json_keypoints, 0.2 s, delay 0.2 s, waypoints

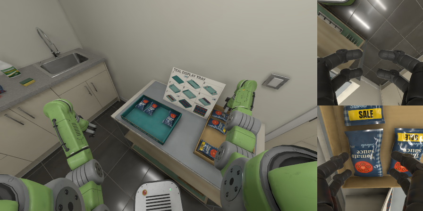R 544 -567 92, 0 -1 -100, -77 63 0, 74, tips 18 -45 147, 18 45 147, -18 45 147, -18 -45 147. L 435 393 135, 0 0 -100, 0 100 0, 24, tips 19 20 131, 18 -20 131, -18 -20 131, -18 19 130. Base. Camera 111 -8 744, 64 -6 -76, -9 -100 0
{"right": {"points": [544.3, -566.7, 211.9, 580.6, -597.0, 92.1, 508.1, -537.8, 91.7], "thumb": [18.5, -44.8, 146.7], "index": [18.4, 44.7, 146.6], "middle": [-18.4, 45.0, 146.9], "ring": [-18.4, -45.1, 146.8]}, "left": {"points": [435.4, 392.8, 254.9, 435.2, 414.8, 135.0, 435.3, 371.1, 134.9], "thumb": [18.6, 19.9, 130.7], "index": [18.4, -19.8, 130.6], "middle": [-18.4, -19.9, 130.7], "ring": [-18.4, 19.3, 130.1]}, "base": [0.0, 0.0, 0.000]}

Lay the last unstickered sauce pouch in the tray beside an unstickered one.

{"right": {"points": [548.3, -565.3, 205.7, 579.7, -590.0, 83.3, 506.2, -532.6, 88.6], "thumb": [18.5, -46.1, 146.9], "index": [18.4, 45.1, 146.6], "middle": [-18.4, 45.1, 146.9], "ring": [-18.4, -45.2, 146.8]}, "left": {"points": [435.6, 393.3, 255.5, 435.4, 414.8, 135.5, 435.0, 371.8, 135.5], "index": [18.4, -20.1, 130.8], "middle": [-18.4, -18.9, 130.3], "ring": [-18.4, 19.5, 130.8]}, "base": [0.0, -0.2, 0.000]}
